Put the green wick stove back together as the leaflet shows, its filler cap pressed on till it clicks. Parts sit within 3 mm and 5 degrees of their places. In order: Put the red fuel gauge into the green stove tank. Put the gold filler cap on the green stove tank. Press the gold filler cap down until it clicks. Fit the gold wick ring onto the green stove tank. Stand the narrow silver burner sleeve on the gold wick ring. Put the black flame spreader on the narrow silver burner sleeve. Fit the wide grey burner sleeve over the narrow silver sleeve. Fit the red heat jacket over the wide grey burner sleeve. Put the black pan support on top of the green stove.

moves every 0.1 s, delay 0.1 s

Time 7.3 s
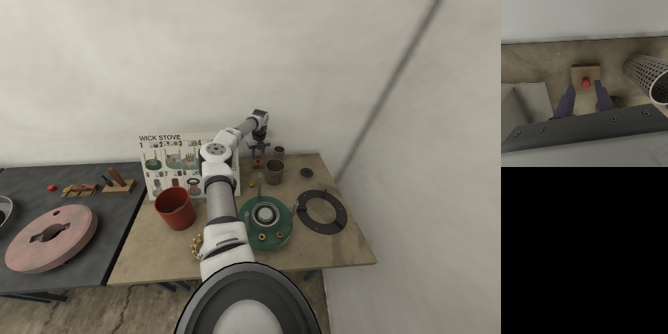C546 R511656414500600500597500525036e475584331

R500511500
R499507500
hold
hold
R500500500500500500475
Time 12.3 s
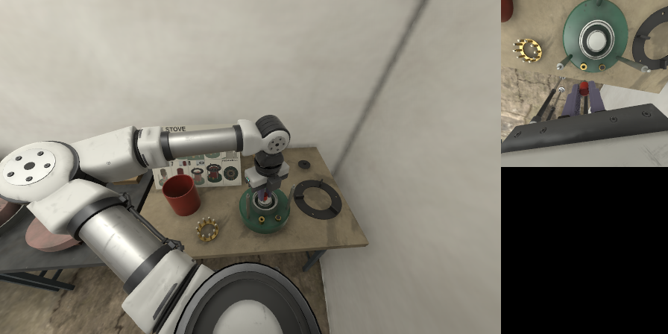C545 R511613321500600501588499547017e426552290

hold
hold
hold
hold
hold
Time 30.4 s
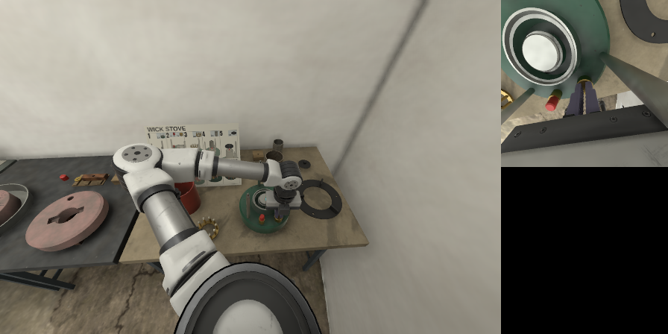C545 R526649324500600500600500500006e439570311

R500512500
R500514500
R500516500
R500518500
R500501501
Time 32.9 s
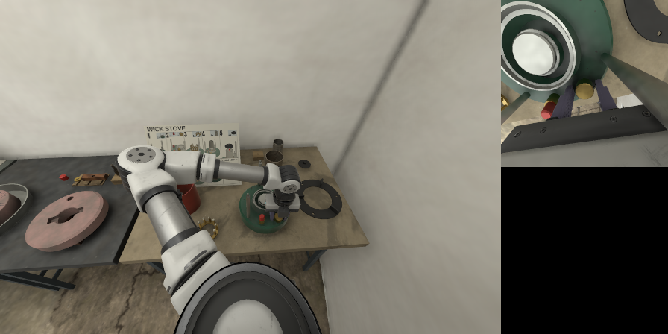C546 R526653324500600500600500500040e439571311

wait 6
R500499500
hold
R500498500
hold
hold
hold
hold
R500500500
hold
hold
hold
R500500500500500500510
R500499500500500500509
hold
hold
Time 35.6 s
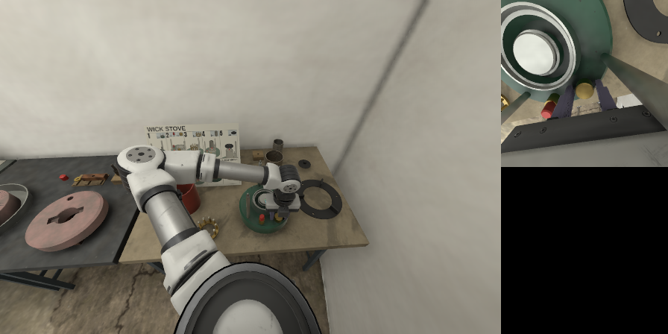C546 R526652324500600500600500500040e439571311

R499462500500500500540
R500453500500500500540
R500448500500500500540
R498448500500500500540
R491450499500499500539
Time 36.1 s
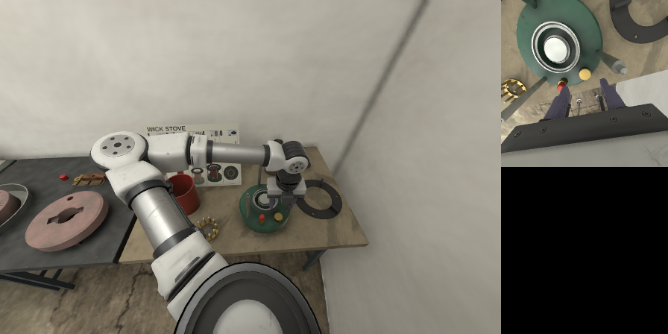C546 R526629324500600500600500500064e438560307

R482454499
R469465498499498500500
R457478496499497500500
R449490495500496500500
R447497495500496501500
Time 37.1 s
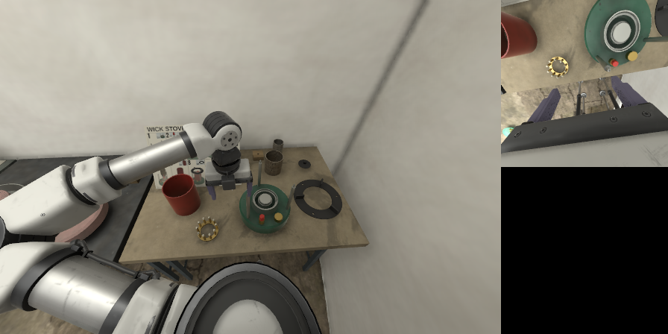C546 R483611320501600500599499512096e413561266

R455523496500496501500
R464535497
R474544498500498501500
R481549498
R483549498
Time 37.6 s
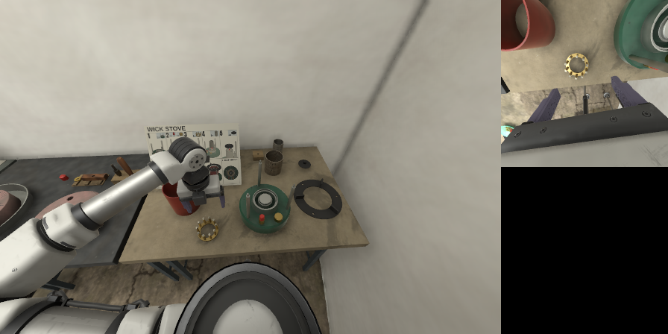C546 R463628319500600500598500518096e408573247

R484548498500499500500
R486546499
R492537499
R497525500
R499513500
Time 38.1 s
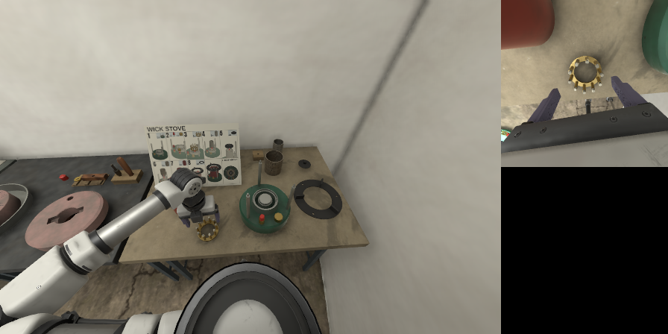C546 R456651318500600500598500518096e408585241

hold
hold
hold
hold
R501508501
R502516502
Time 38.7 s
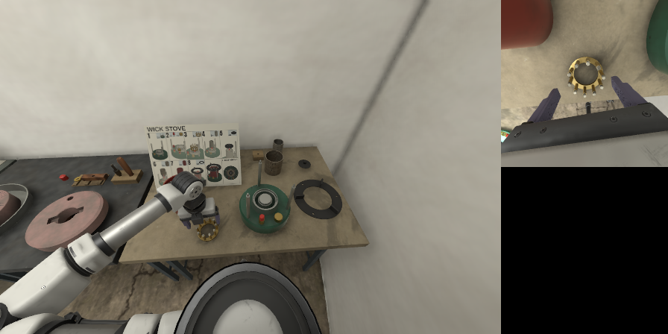C546 R456653318500600500598500518096e408586241

R502517502
R501514501
R500510500
R500507500
hold
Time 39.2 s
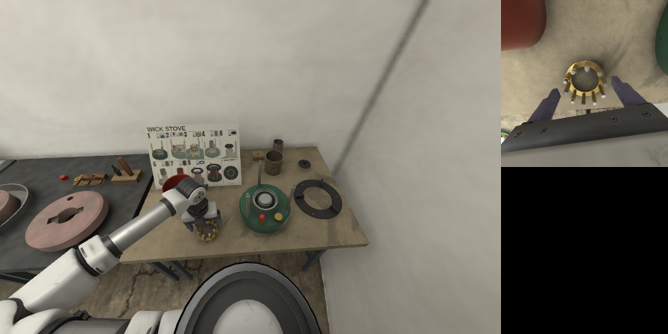C546 R457660319500600500598500519096e408590243

hold
R500500500500500500477
hold
hold
hold
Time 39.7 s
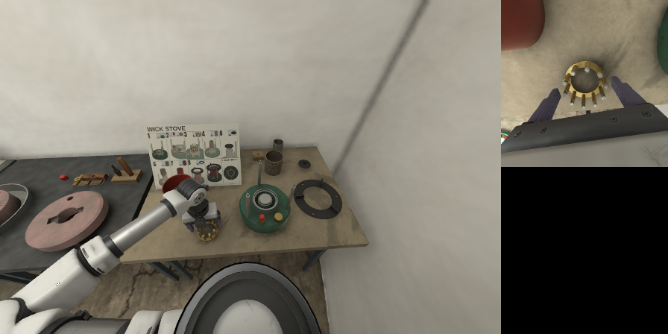C546 R457661319500600500598500519088e408590243

hold
hold
hold
R500500500500500500490
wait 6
R500487500e500498499
R502473501
R507460503
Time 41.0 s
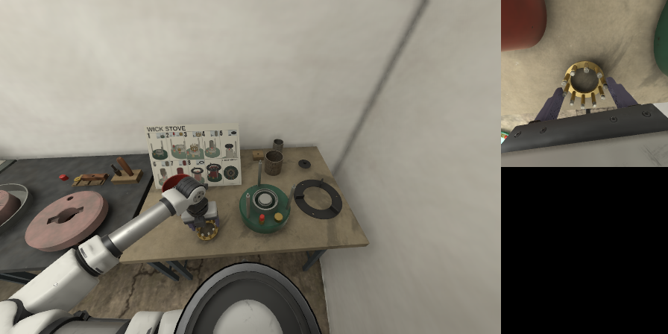C546 R457657319500600500598500519079e408590242

R513451505
R515447506
R516446506500500500500
R516446506
R516447507
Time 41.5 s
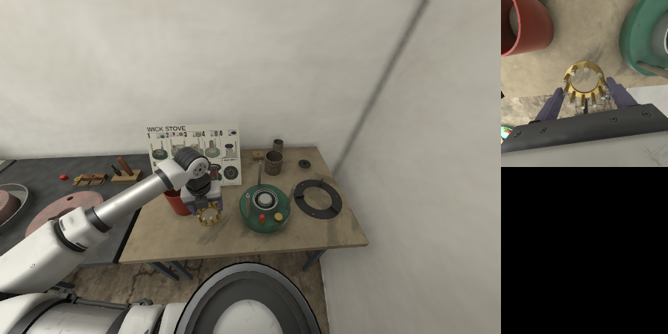C546 R464631321500600500598500518079e408577249

R517448508
R521450509500499500500
R530458513
R540468517
R547482520500499499500
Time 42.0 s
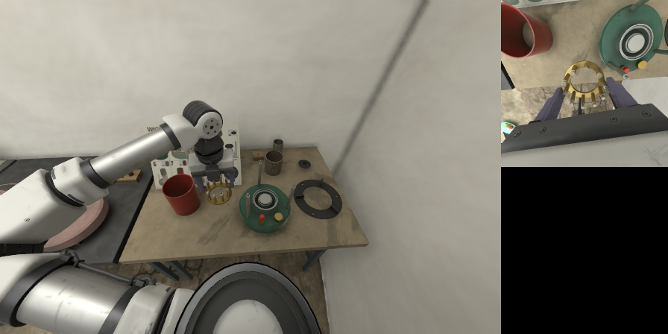C546 R477605327499600500598501519079e412562261

R550493521
R552499521500499500500
R552502521500499500500
R548512520
R542525517501499499500
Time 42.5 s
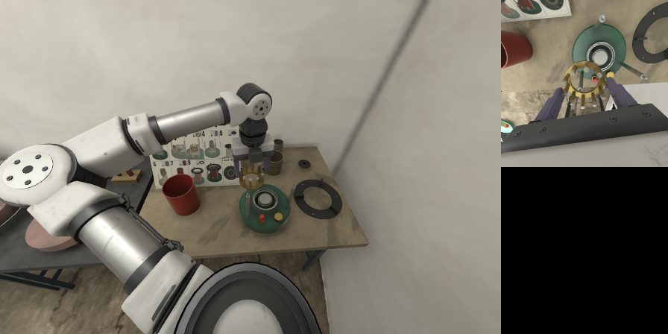C546 R504603337499600499598501521079e425553288

R528539512
R515549506
R505554502
R501552500
R499541500
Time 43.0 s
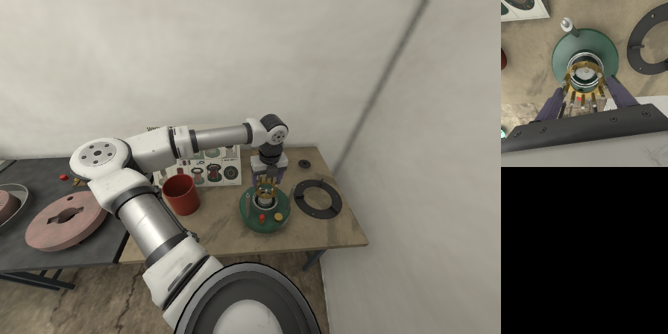C546 R515626342500600500598500522079e433560302

R499529500
R500515499
hold
hold
hold
hold
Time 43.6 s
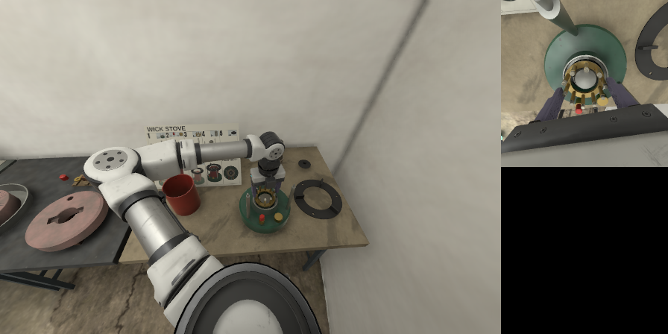C546 R514637342500600500598500522079e432567304

hold
R501501500
R502502501
R501503501
R500505500
R500506499
R500505499
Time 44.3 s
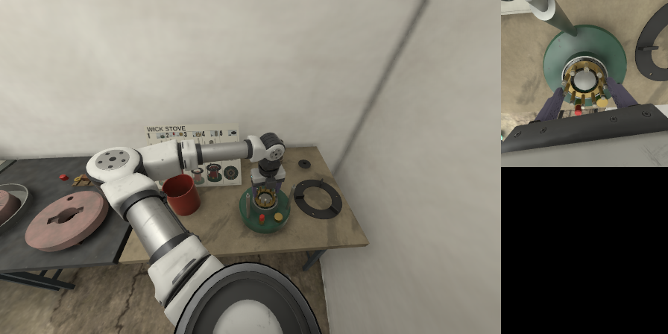C546 R515638342500600500598500522079e433567304

R500505500
R500505500
R500506500
R500505500
R500505500
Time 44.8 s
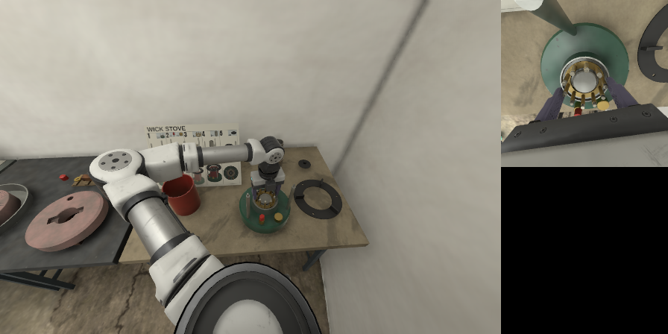C546 R515641342500600500598500522079e433569305

R500505500
R500506500
R500506500
R500505500
R500505500
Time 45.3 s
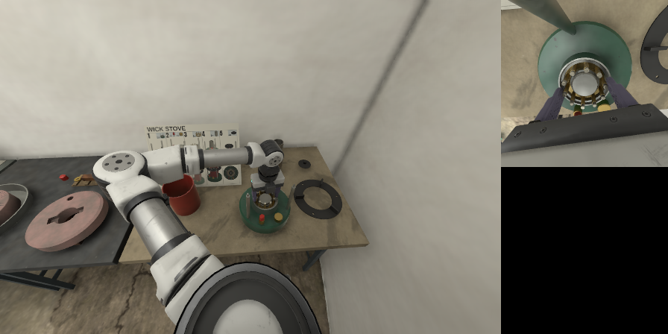C546 R515644342500600500598500522079e433570305

R500505500
R500505500
R500500500
hold
hold
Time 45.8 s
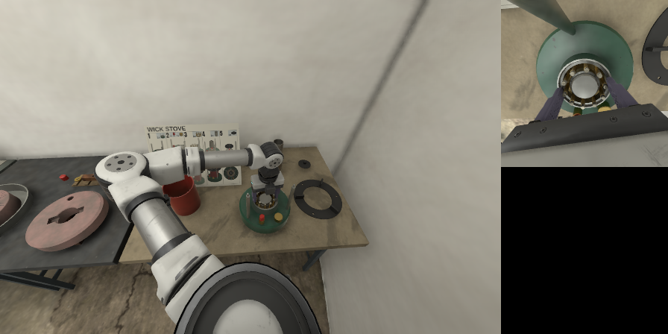C546 R515646342500600500598500522079e433571306

hold
hold
hold
R500500500500500500513
hold
R500499500
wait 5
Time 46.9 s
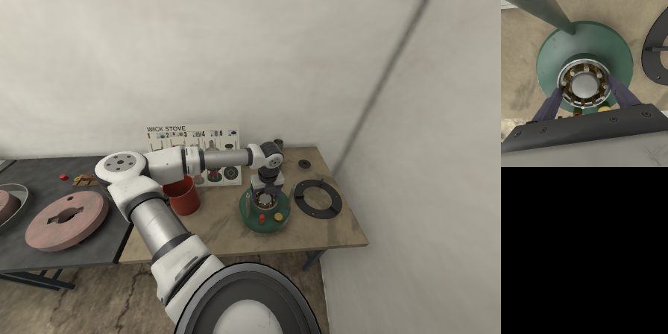C546 R515646342500600500598500522092e433571305

hold
hold
R500487500
R500473500500500500484
R501460504
R502452509
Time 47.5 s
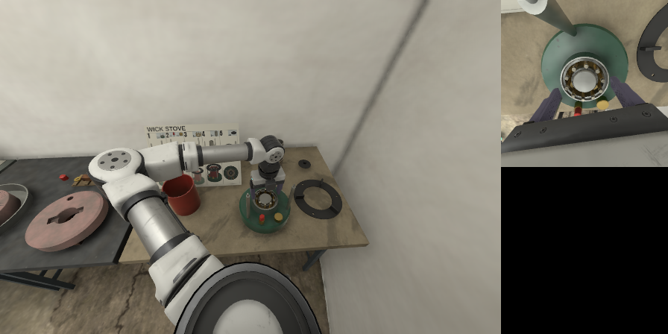C546 R515638342500600500598500522092e433568305

R503448516
R504450522
R506459531500499500500
R509469541
R510483549
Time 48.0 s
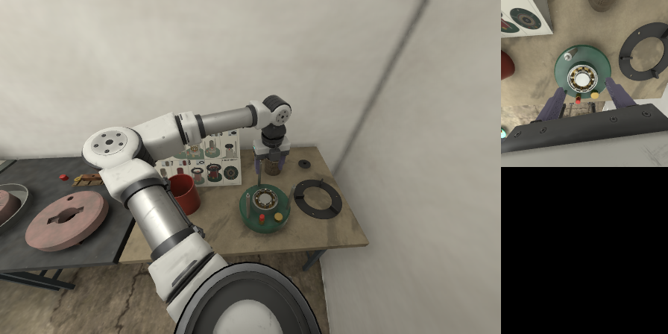C546 R517613354500600500597500523076e438557306

R511494553500499500500
R511502553
R510506551500499501500
R508507541
R505506528
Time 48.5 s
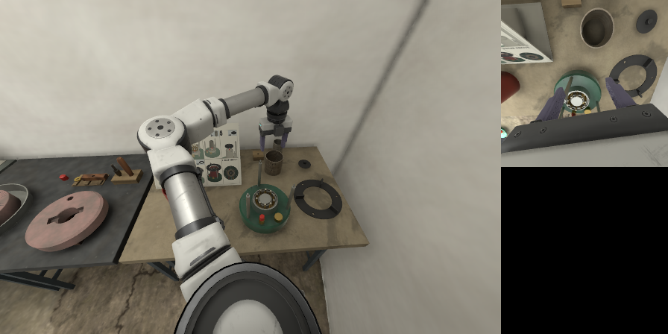C546 R523611381500600499597500524076e454558319

R502504515
hold
hold
hold
B504498500
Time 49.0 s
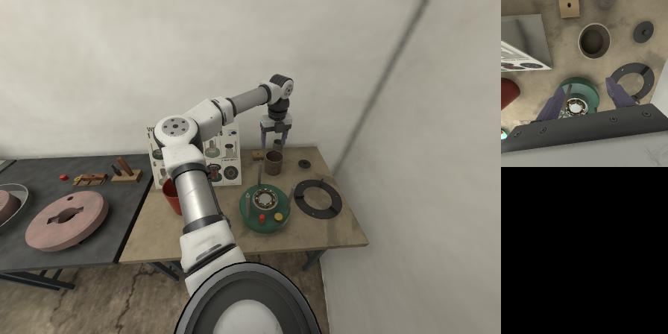C546 R525612386500600500597500524076e460560323

B515493500
B529487500
B540482500
B542481500
B536484500
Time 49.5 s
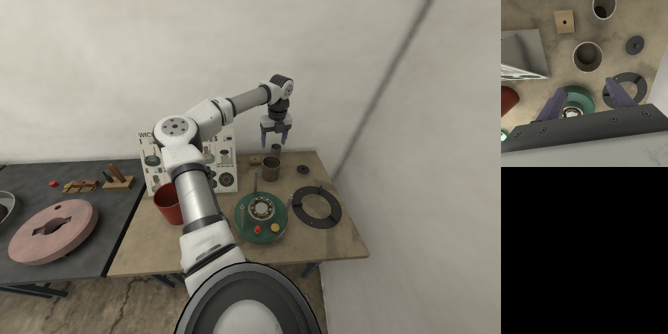C546 R524612386500600500597500524076e458560320

B522491500
R499498498
hold
hold
hold
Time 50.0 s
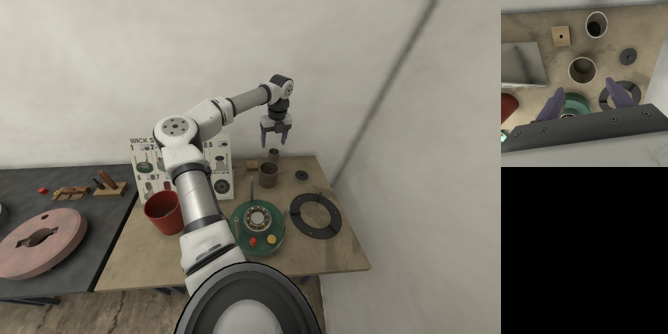C545 R525612386500600500597500524076e460560323

hold
hold
hold
R502506509
R504514521
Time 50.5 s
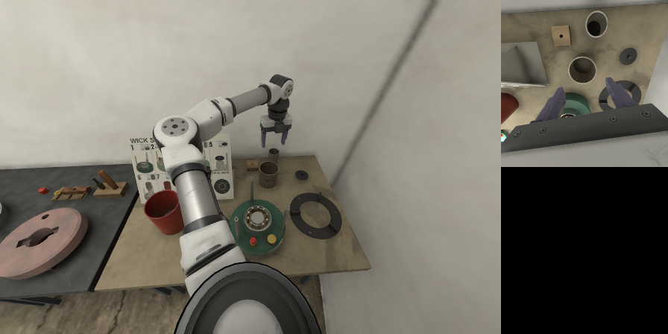C546 R525612386500600500597500524076e459560323

R507521531
R508525538
R509527542
R509529542
R508533535
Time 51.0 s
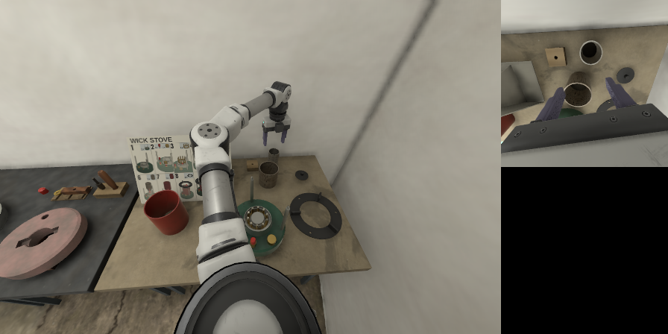C546 R529624405500600499597500524076e474567330

R505537526
R503533515
R501525506
R500513501
hold
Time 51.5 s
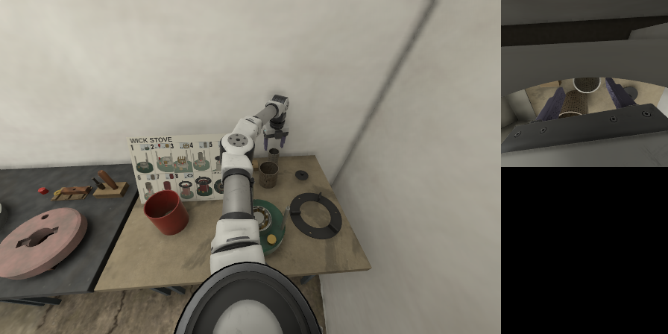C546 R531640414500600500597500524076e489578334

R500500500
hold
R501502500
R501509501
R502517501
R503521501
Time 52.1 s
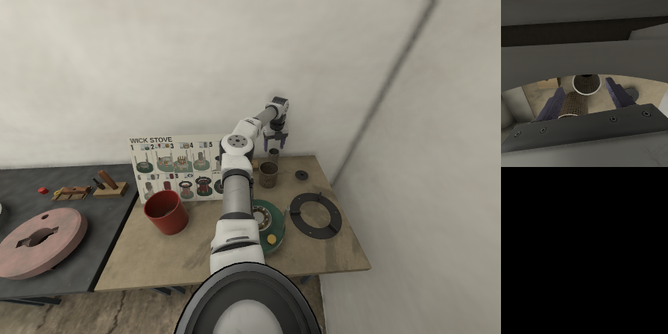C546 R531642415500600500597500524076e490579334

R502520501
R501516501
R500513500
R500509500
R500505500
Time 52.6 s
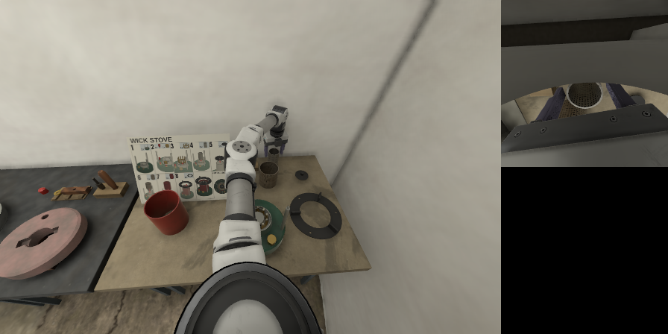C546 R532651415500600500597500524076e492584334

R500502500
R500501500
R500501500500500500477
hold
hold
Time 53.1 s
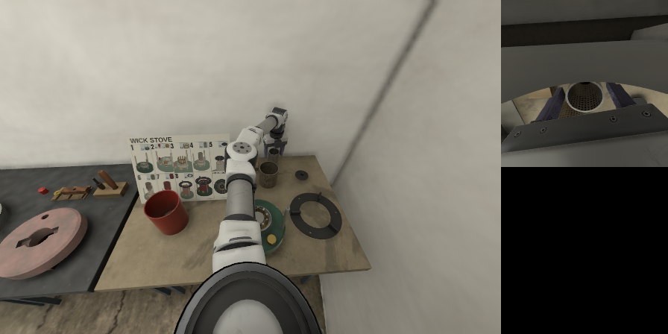C546 R532653415500600500597500524076e492585334

hold
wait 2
R500500500500500500493
hold
hold
R500488500500500500504
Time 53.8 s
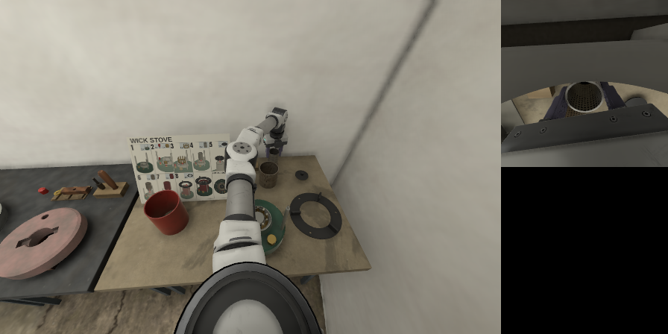C546 R532653415500600500597500524057e492585334

R500474500
R500459500
R499451497
R497450488
R494455477
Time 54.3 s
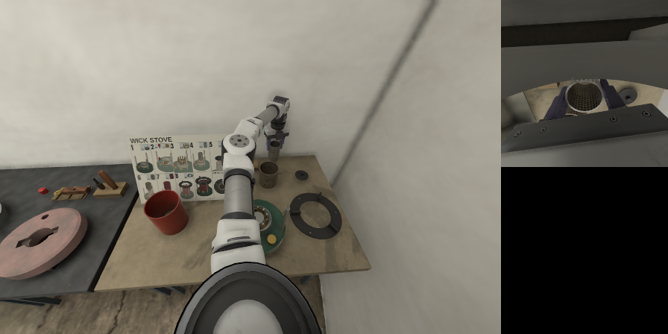C546 R532638415500600500597500524057e490577334

R490464465
R488471456
R488475452
R488476452
R488476452
